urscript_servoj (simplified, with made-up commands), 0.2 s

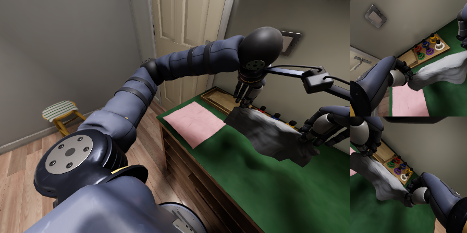R joints 109 37 -83 119 -104 93 -99, 479 -85 220, -1 0 -100, 100 2 -1, 0, tips 16 42 125, 21 57 125, 4 54 126, -13 49 121, -27 51 109. L joints 93 32 -67 113 65 -103 71, 511 86 220, 0 0 -100, -100 3 0, 0, tips 15 -48 124, 22 -62 125, 5 -59 126, -13 -55 122, -27 -57 109. Torso joints 575. Base. Camera 110 54 488, 52 47 -72, 67 -74 0
right: servoj([1.8978, 0.6391, -1.4530, 2.0830, -1.8222, 1.6157, -1.7340])
right: rq_move(255)
right: set_thumb([0.016, 0.042, 0.125])
right: set_index([0.021, 0.057, 0.125])
right: set_middle([0.004, 0.054, 0.126])
right: set_ring([-0.013, 0.049, 0.121])
right: set_little([-0.027, 0.051, 0.109])
left: servoj([1.6221, 0.5658, -1.1672, 1.9782, 1.1372, -1.7927, 1.2328])
left: rq_move(255)
left: set_thumb([0.015, -0.048, 0.124])
left: set_index([0.022, -0.062, 0.125])
left: set_middle([0.005, -0.059, 0.126])
left: set_ring([-0.013, -0.055, 0.122])
left: set_little([-0.027, -0.057, 0.109])
set_torso([0.575])
set_base([0.000, 0.000, 0.0000])

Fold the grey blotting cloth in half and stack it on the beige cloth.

right: servoj([1.8979, 0.6382, -1.4529, 2.0827, -1.8222, 1.6161, -1.7335])
right: set_thumb([0.016, 0.058, 0.118])
right: set_index([0.020, 0.050, 0.123])
right: set_middle([0.004, 0.047, 0.124])
left: servoj([1.6217, 0.5671, -1.1667, 1.9788, 1.1373, -1.7923, 1.2323])
left: set_thumb([0.017, -0.061, 0.118])
left: set_index([0.021, -0.052, 0.122])
left: set_middle([0.005, -0.054, 0.124])
set_base([0.000, 0.000, 0.0030])
